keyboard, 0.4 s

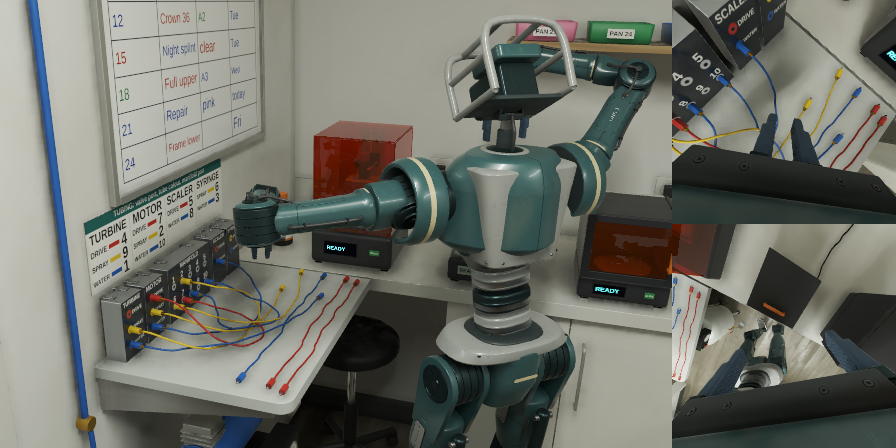R 461 345 1758, 0 100 0, 91 0 42, 110. L -184 633 1590, -11 86 49, 98 1 21, 22. Base. Camera 773, 1 33 95, 100 -2 0

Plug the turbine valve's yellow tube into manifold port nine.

L> d42 f36 w70 e17
